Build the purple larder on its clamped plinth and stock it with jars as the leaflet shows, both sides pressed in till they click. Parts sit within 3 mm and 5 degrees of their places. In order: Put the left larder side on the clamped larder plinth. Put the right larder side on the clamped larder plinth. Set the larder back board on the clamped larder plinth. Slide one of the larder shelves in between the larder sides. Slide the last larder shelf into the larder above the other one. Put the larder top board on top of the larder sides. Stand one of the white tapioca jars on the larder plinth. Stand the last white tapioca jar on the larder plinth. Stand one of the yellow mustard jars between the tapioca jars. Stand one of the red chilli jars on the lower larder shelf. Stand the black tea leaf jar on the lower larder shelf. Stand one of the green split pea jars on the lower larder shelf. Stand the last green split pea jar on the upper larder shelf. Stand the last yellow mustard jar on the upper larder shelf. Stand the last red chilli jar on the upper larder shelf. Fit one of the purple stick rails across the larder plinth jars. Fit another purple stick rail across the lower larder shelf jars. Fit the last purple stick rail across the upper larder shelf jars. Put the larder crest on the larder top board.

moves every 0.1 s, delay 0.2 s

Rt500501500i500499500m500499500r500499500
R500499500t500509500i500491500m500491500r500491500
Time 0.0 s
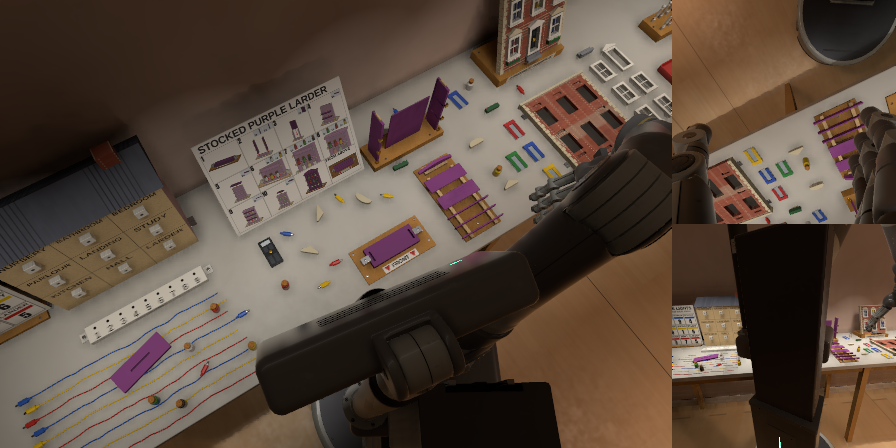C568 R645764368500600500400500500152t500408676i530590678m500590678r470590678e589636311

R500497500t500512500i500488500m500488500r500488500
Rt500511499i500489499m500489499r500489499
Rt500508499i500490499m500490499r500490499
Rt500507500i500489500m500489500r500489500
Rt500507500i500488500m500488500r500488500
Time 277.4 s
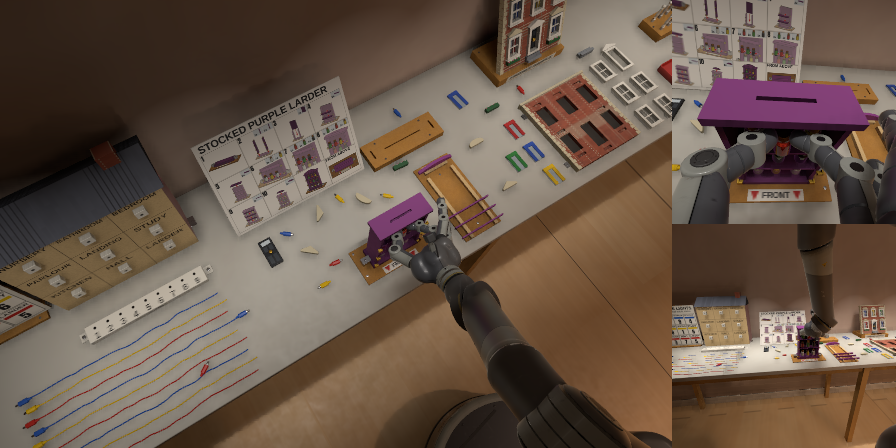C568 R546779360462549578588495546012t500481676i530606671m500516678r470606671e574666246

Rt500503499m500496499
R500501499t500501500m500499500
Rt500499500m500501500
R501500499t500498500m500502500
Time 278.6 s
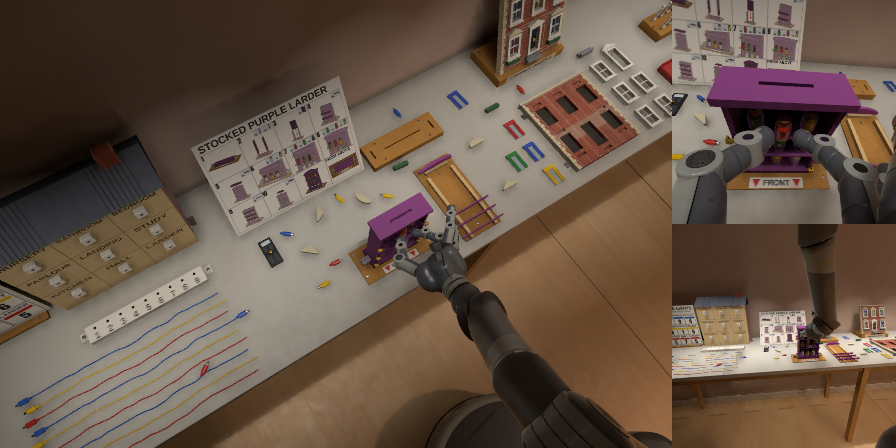C568 R549780354462549578589495546019t500477676i530618663m500520678r470617663e575665244

Rr500503497
hold
Rt500505500m500495500r500501499
Rm500494500
Rt500505500
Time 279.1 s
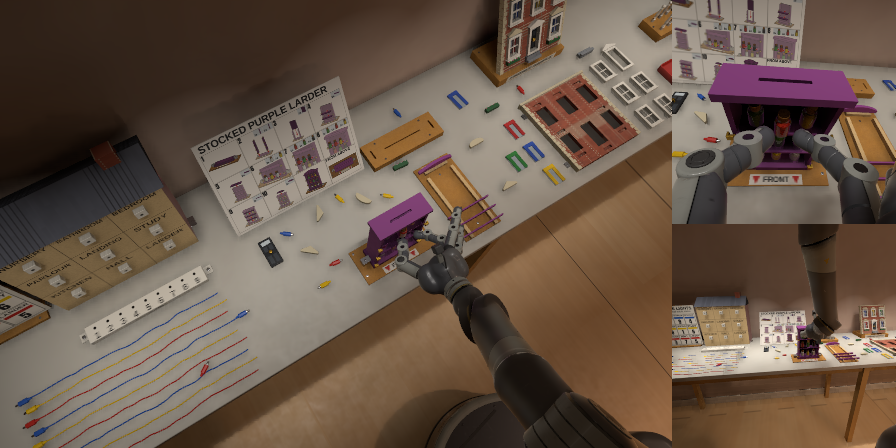C568 R550780353462549578588495546019t500477676i530625657m500520678r470624657e575664243

Rt500501499m500498499
Rt500504499i500498502m500494498r500496504
Rt500503500i500500499m500498500r500500501
Rt500503499i500499500m500496499r500498502
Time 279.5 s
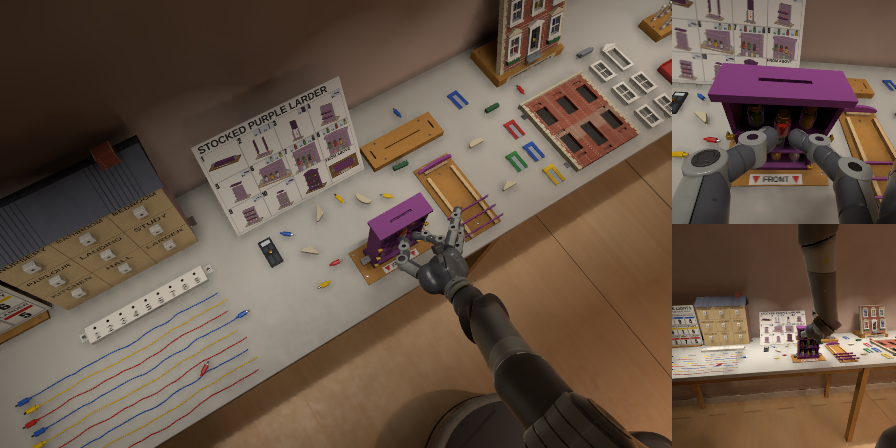C568 R550780353462549578588495546009t500482676i530624657m500514678r470625657e575664243

Rt500503499i500496503m500496499r500496503
Rt500501500i500503497m500501500r500501499
R499504502503500501500t500500501i500503497r500505496
R498509503506500503500i500504497m500503501r500507494e483521500
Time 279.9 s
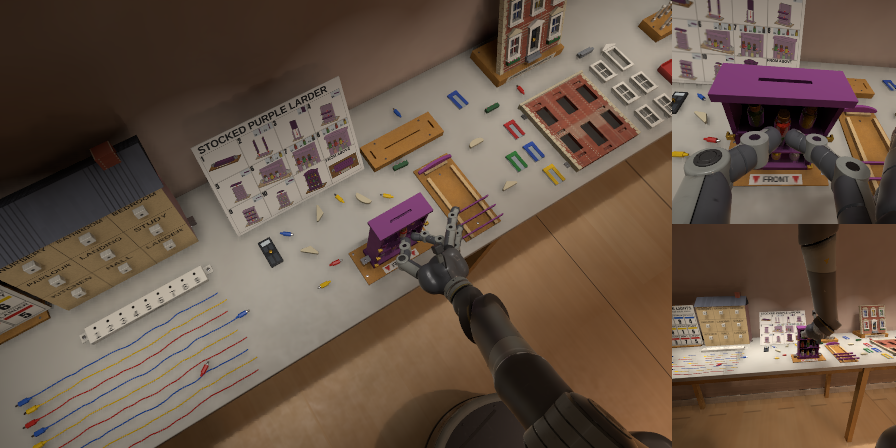C568 R550780353462549578588495546002t500485675i530619662m500511677r470621660e575664243

R497511504508500504500m500502501r500504496
R496510505508499503500
R496506507i500505496
R495502509i500505495
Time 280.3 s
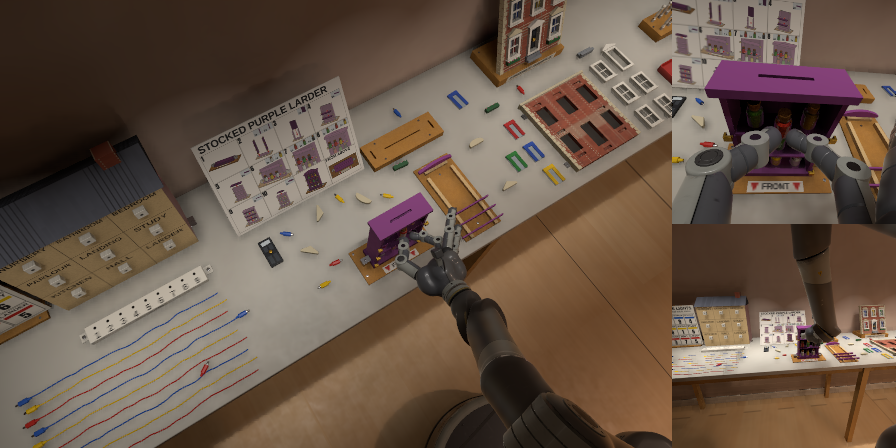C568 R549782355460541582589495546004t500485676i530619662m500512678r470624657e570671244

R494500509i500504496
R495500508
R497500505
R500500501
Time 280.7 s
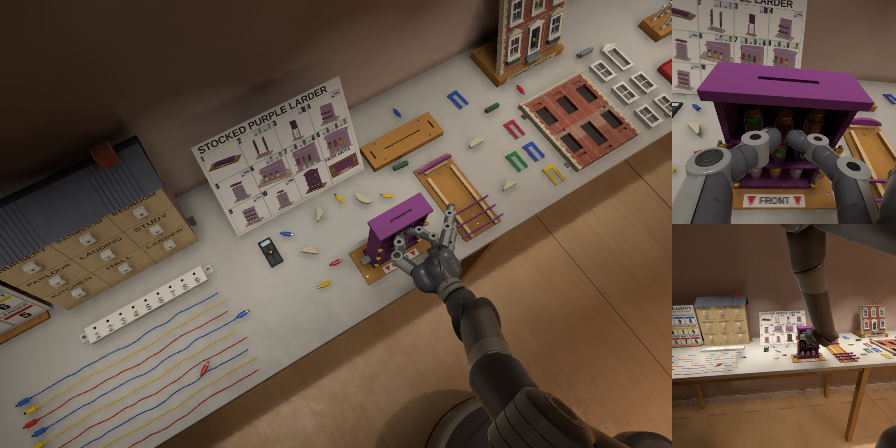C568 R547784358459538583588494547005t500485676i530623658m500513678r470625657e567676246

R503499494
R506499488
R510499483e499496491
R513499481
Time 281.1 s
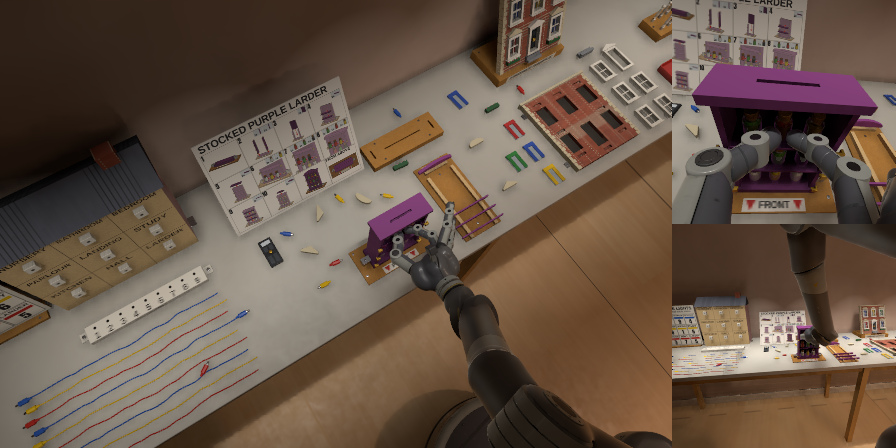C568 R547784359459538583588494547005t500485676i530625657m500513678r470625657e568676246

R511498483
R507498488
R504500494
hold
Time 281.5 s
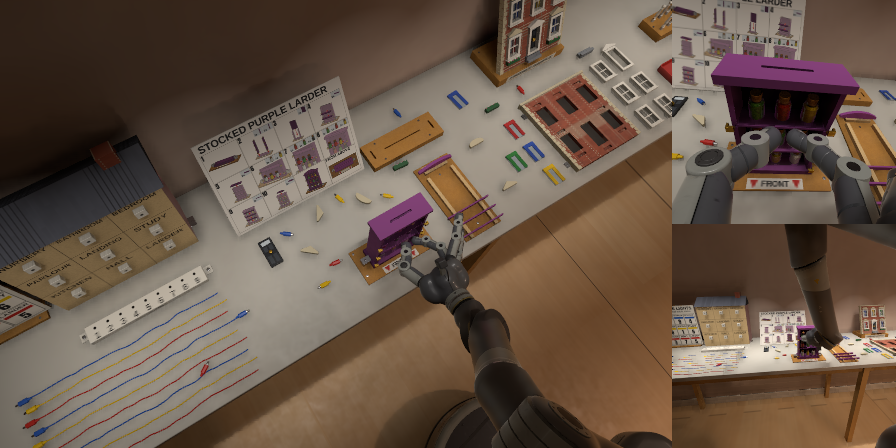C568 R551783351459538583588494547005t500485676i530625657m500513678r470625657e568673243

hold
hold
Rt500496500m500504500
Rt500490500m500513500
Rt500479500m500517500
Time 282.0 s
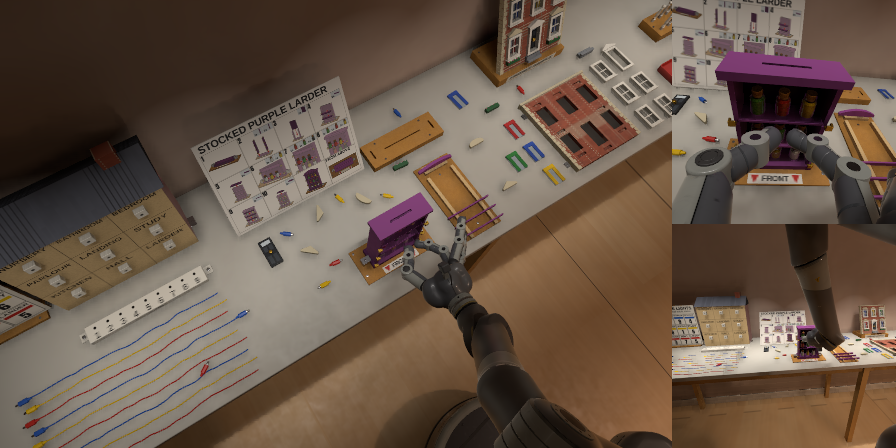C568 R552783349459538583588494547005t500485676i530625657m500513678r470625657e568672242

Rt500473500m500523500
Rt500477500m500526500
Rt500474500m500531500
Rt500476500m500528500
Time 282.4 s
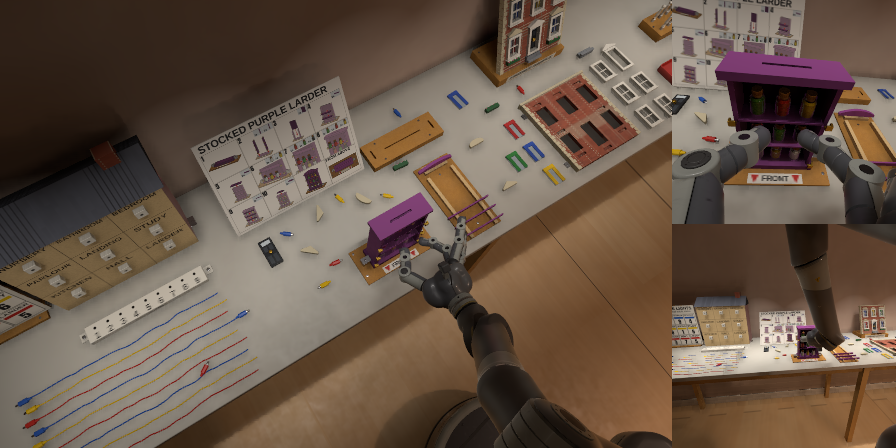C568 R552783349459538583588494547037t500469676i530625657m500529678r470625657e568672242

Rt500469500m500531500
Rt500465499m500524500
Rt500468499m500523500
Rt500478499
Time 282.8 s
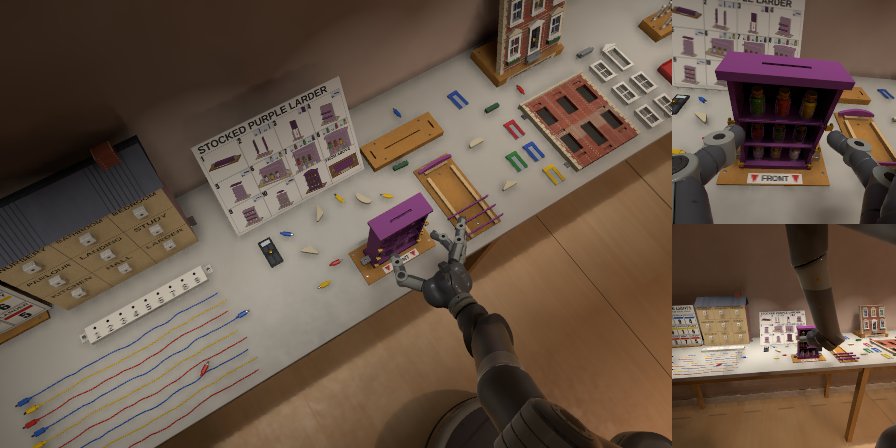C568 R552783349459538583588494547110t500435677i530625657m500568679r470625657e568672242

hold
Rm500506499
Rt500498500
R502500501500501500500t500499499m500502499
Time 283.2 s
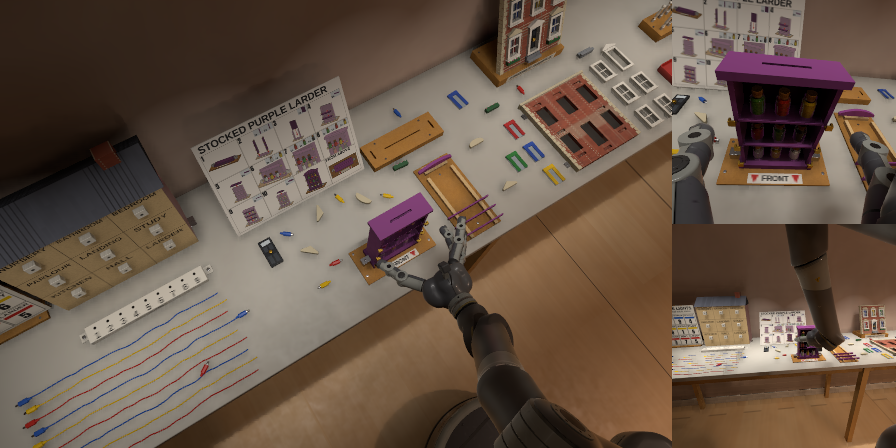C568 R552783349459538583588494547152t500409676i530625657m500586679r470625657e568672242

R509503502497502498500
R517507503493504494500t500501500m500499500
R528511506489507491500
R537514509485508488500e515485508
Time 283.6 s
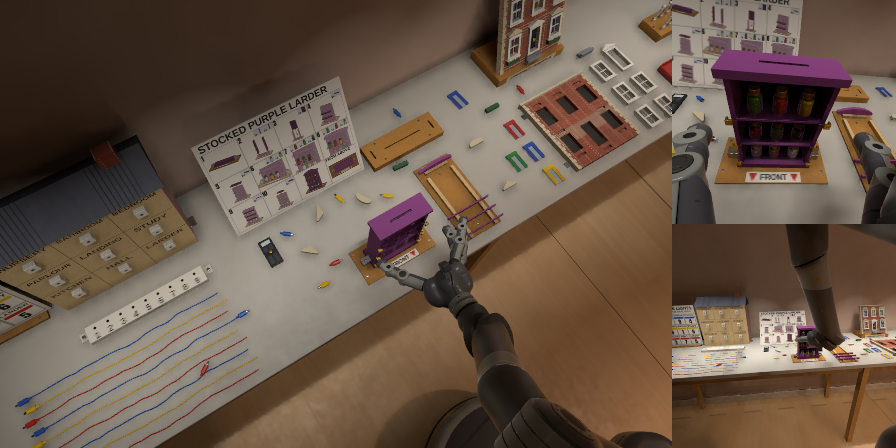C568 R555784350462541583589493545152t500408676i530625657m500589678r470625657e570671243

R543517512482509486500
R545516515483508487500
R543515516488503493500e524492534
R543516516493498499500
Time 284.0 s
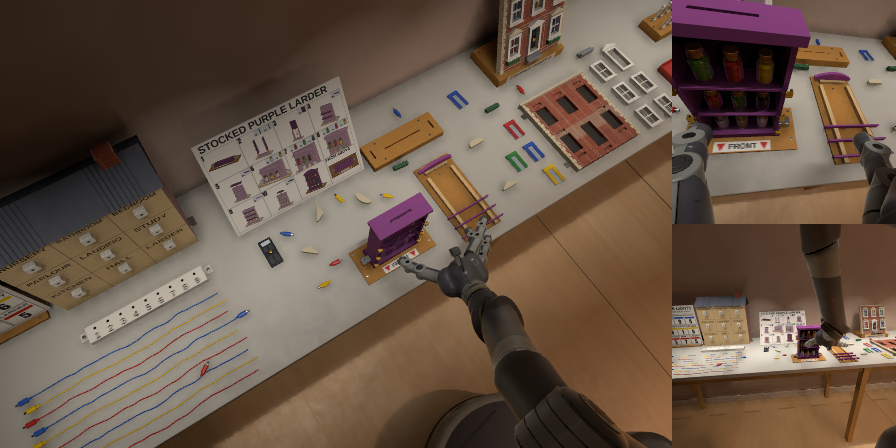C568 R572792354481564574592486536152t500409676i530625657m500589678r470625657e577665250

R542516517495496503500
R540514519496495504500
R539513519497494505500e540505546
R541515519497493506500e542509544
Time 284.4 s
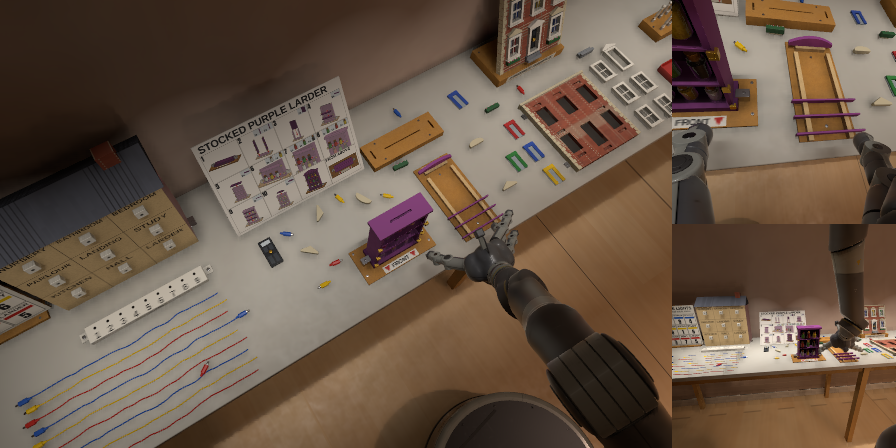C568 R589798360481572567592488538152t500409676i530625657m500589678r470625657e588664264

R541515520497493506500e543512542
R534512517498495504500
R522507511498497503500
R509503504
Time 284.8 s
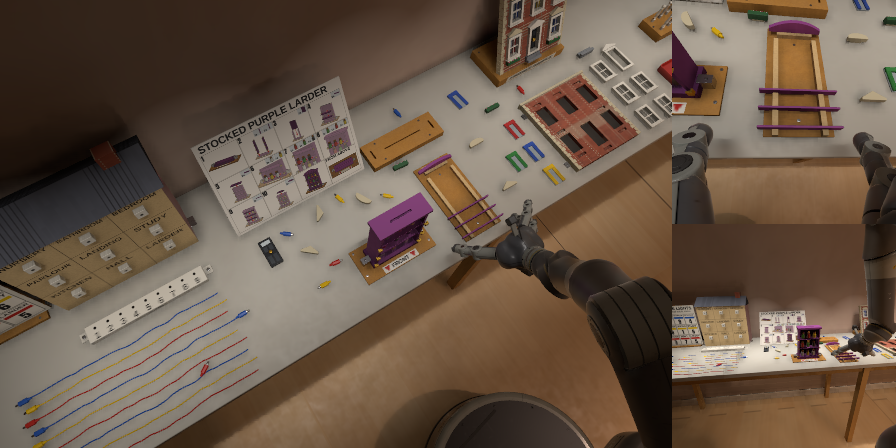C568 R609806370469573561588497548152t500409676i530625657m500589678r470625657e609669286

hold
R500500500
hold
hold
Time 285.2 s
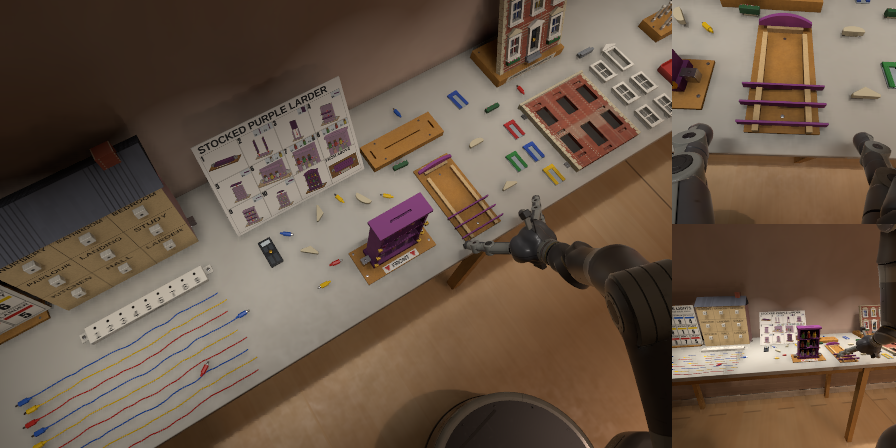C568 R612807371467573560587499550152t500409676i530625657m500589678r470625657e612670289

R498504503
R496509507
R494514510
R494516511
R494515510
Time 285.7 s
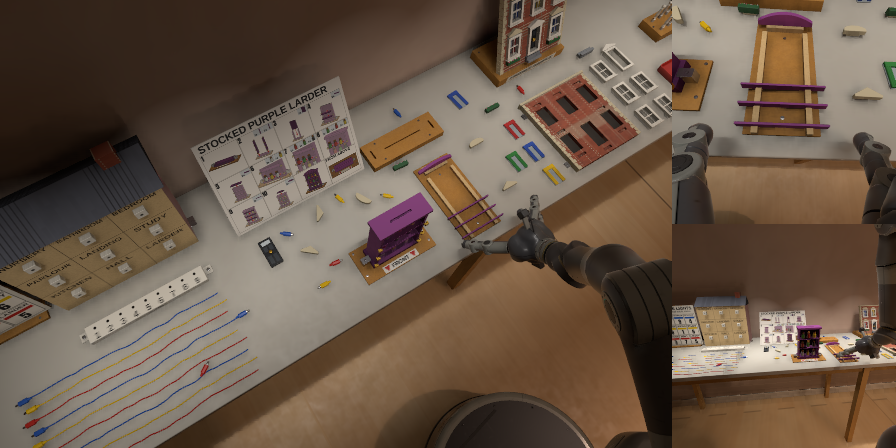C568 R611810373467573560587499549152t500409676i530625657m500589678r470625657e611674291

R495513508
R496511506e495513505
R497509504e496511504
R498505502e498506502
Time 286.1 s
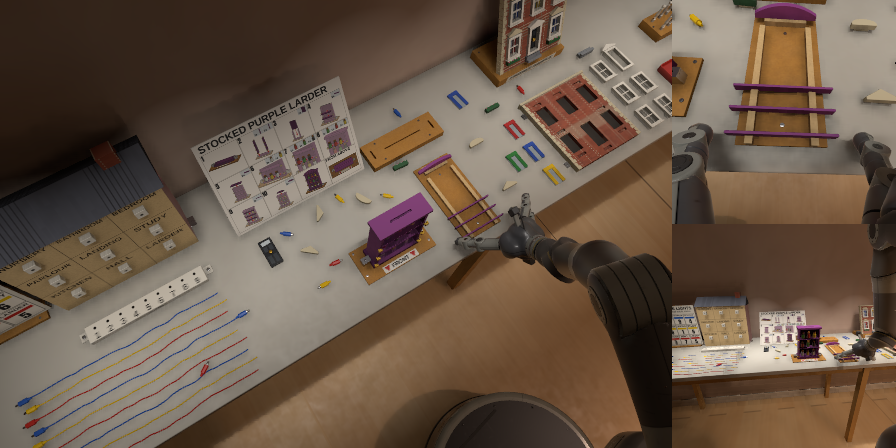C568 R609816378466573560587499550152t500409676i530625657m500589678r470625657e610680294

R500501501e499502501
Re500501500
hold
Rt500504500m500495500
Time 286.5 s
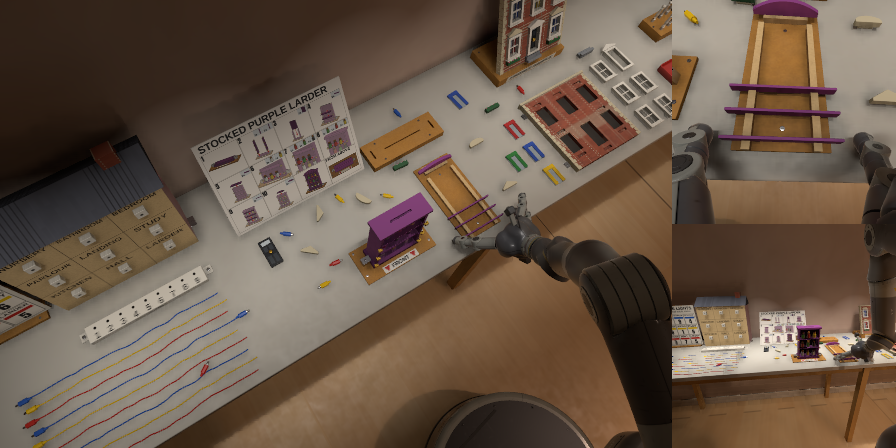C568 R608818378467573560587499550152t500409676i530625657m500589678r470625657e610681295

Rt500512500m500488500
hold
Rt500502500i500498502m500496501r500498502
Rt500502501i500493506m500493502r500493506
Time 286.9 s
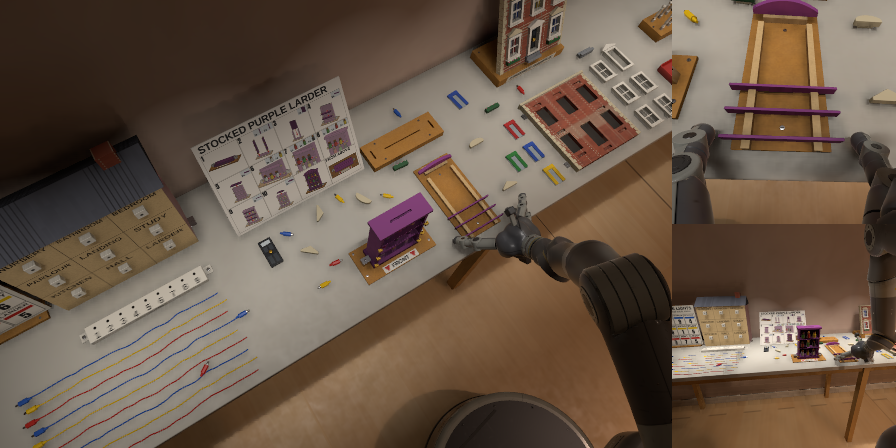C568 R608818378467573560587499549147t500413677i530625657m500583678r470625657e610681295

hold
Rt500505501i500492506m500492502r500492506
Rt500506501i500492506m500494501r500492506
R500499500i500492506r500492506
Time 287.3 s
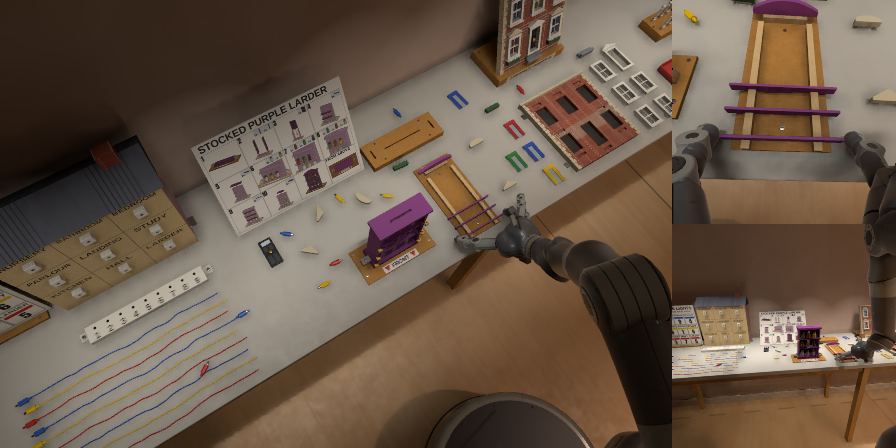C568 R608818378467573560587499549139t500416677i530620661m500578679r470620661e610681295

R500494500i500492505r500492505
R500488500i500492505m500493501r500492505
R500485501i500492505r500492505
R500487501i500492504m500492502r500492504
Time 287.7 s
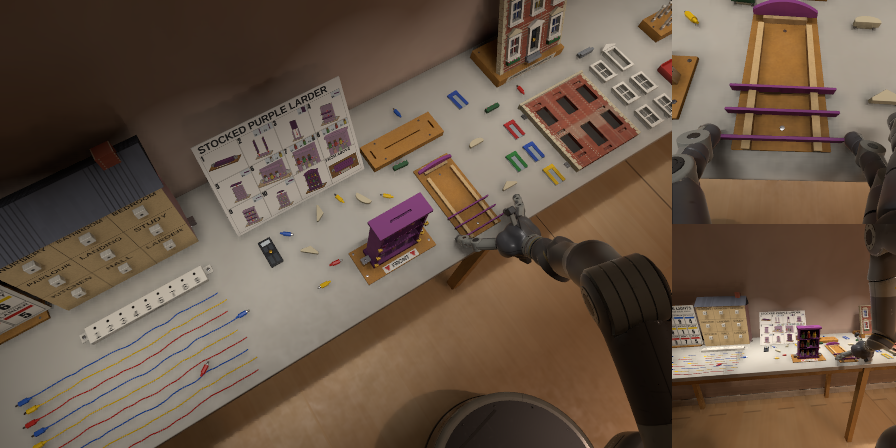C568 R608817378467573560587499550138t500418677i530611668m500579678r470611668e610680294

R500493500
R500498500
Re498501500
hold
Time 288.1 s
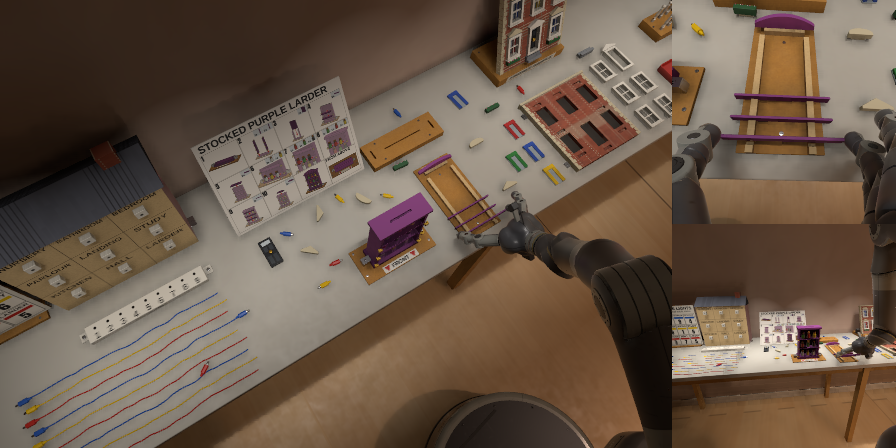C568 R608812378467573560587499549138t500418676i530600673m500579679r470600673e611676292

hold
R493498494
R485494487
R474490480e482488482
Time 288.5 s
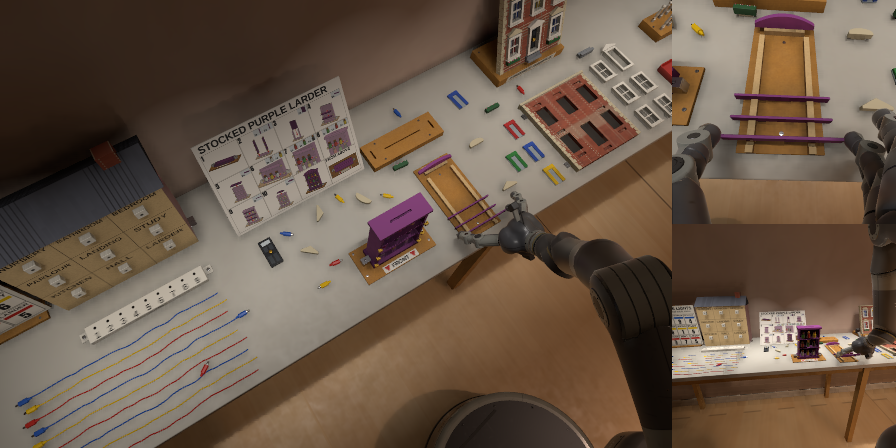C568 R608812379467573560587499549138t500418676i530600673m500579679r470600673e611676292

R466487474e476485475
R459487470501500499500e473484470
R455489470e472487469
R453493474e471492470
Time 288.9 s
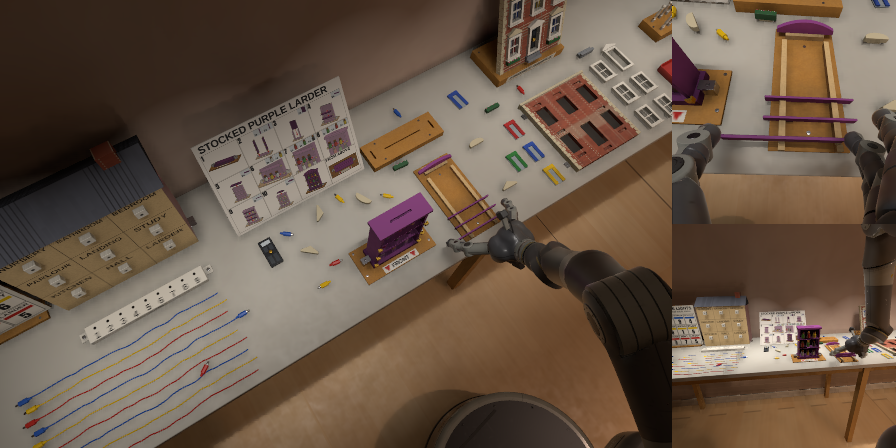C568 R595807369467573560587499549138t500418676i530600673m500579679r470600673e600669281

R451498479
R450503484501500499500
R449506488
R450510493e471516481
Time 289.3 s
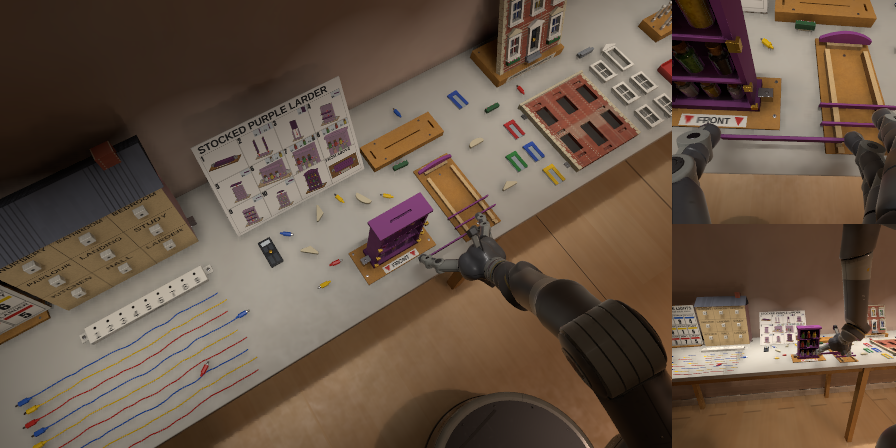C568 R577805359467573560587498549138t500418676i530600673m500579679r470600673e591667272

R455512496e473519484
R467510498
R479506499
R491502500
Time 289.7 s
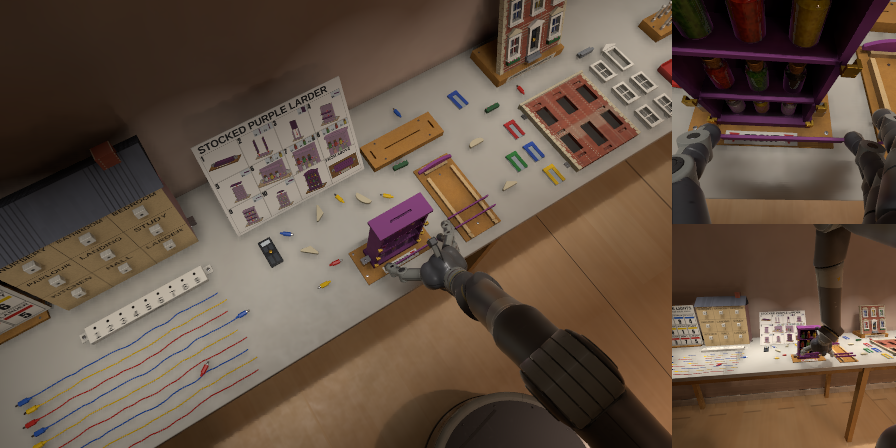C568 R555809356468573561587497549138t500418676i530600673m500579679r470600673e579673264

R497500500
hold
hold
R498501503
R496502507
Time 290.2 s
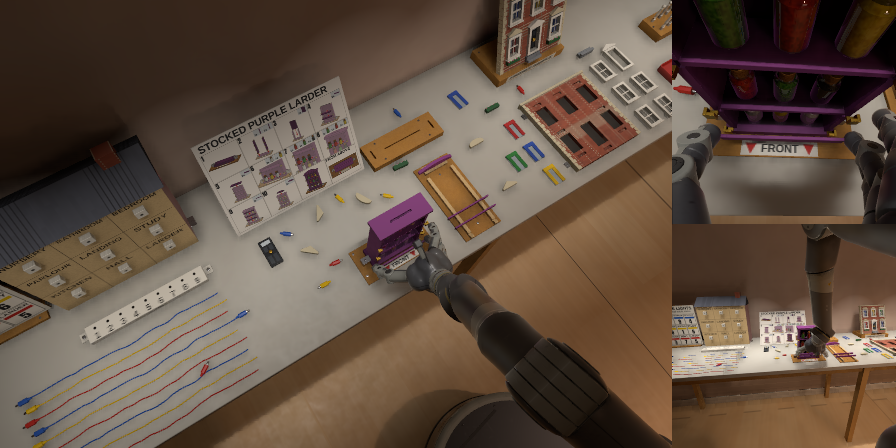C568 R549810356468572561587497549138t500418676i530600673m500579679r470600673e576676262

R495503508
R495503508
R497504505501500500500
R499506502
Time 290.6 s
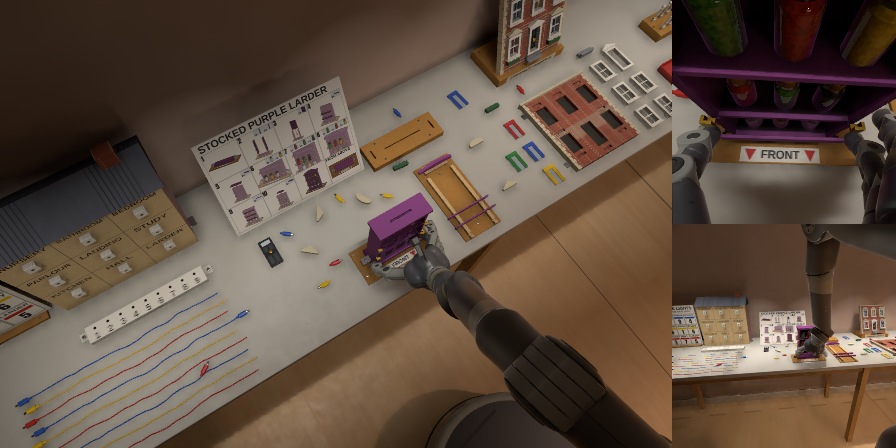C568 R548811358468572561587497549138t500418676i530600673m500579679r470600673e576677264

R499505499500500500500
R498503499
R499503499499500501500
R500503500499500502500
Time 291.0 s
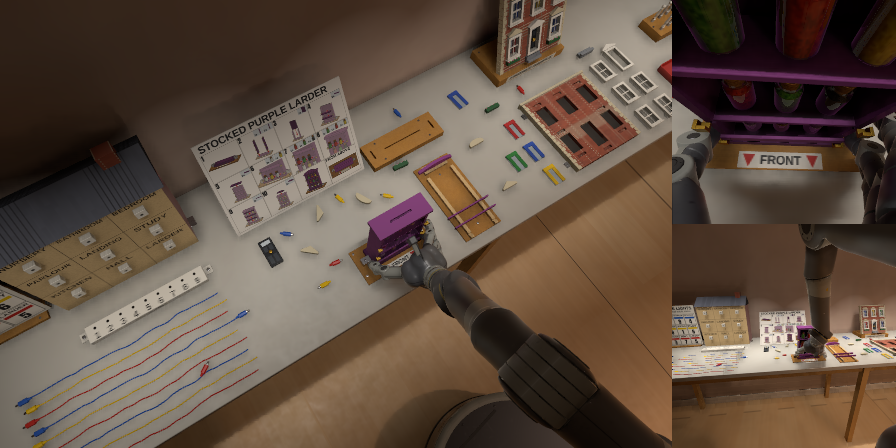C568 R547814359468572561587496549138t500418676i530600673m500579679r470600673e575680264

R500502500499500502500
hold
hold
Rt500503501m500494501
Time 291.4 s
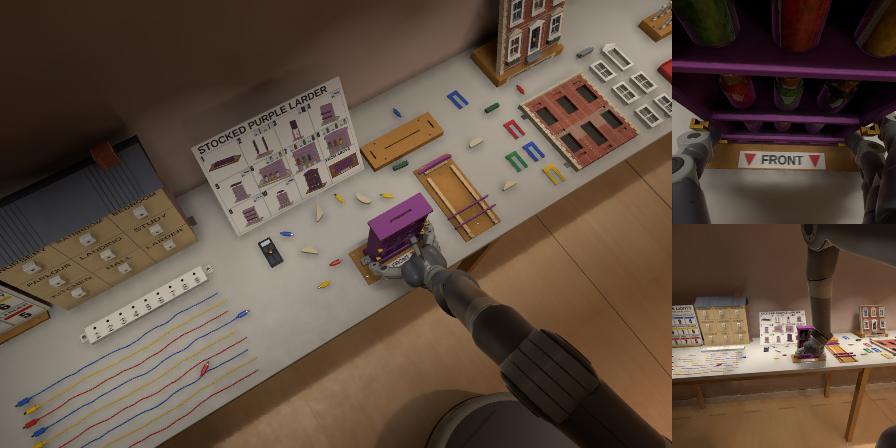C568 R547815359466572561587499549138t500418677i530600673m500579679r470600673e576680266

Rt500501500m500498500
Rt500499500m500501500
Rt500498500m500502500
Rt500496500m500503500
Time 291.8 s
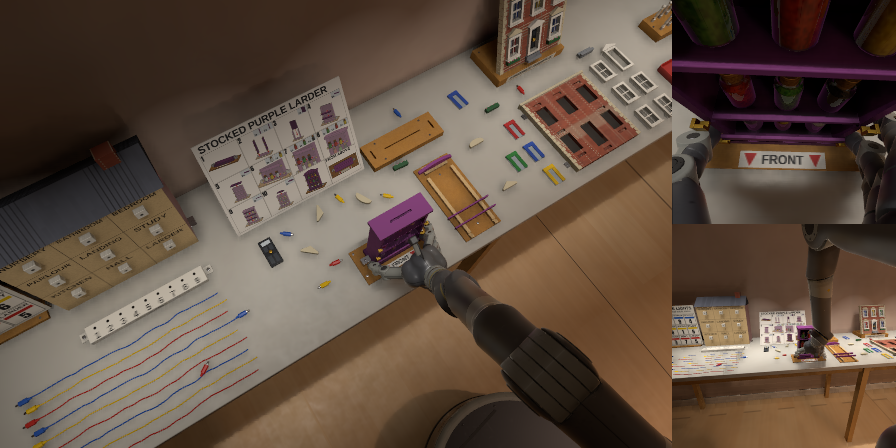C568 R547815359466572561587499549139t500418676i530600673m500580678r470600673e576680266

Rt500495500m500503501
Rt500494500i500511494m500506500r500511494
Ri500518489m500504500r500518489
Ri500518488r500518488
